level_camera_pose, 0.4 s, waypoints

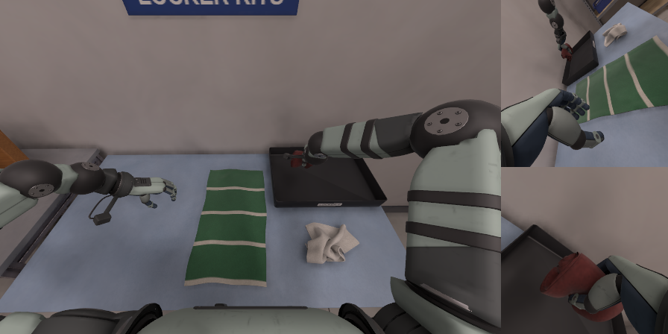R 227 523 470, 4 99 13, 35 -13 93, 9, tips 11 19 105, 17 42 105, 2 41 106, -11 40 103. L -271 471 253, 1 100 0, -86 1 -50, 42, tips 13 -12 104, 18 -67 105, 3 -67 106, -11 -67 102. Base. Head 0 50. Camera 1467, 0 77 64, 100 0 0
R557631368504599513535487593009t500500500i500500500m500500500r500500500 L432618313501600500414501450042t500500500i500500500m500500500r500500500 B500500500 E500500

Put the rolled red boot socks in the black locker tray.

R547640388497598520487480597000t503517496i500492497m501495497r500498499
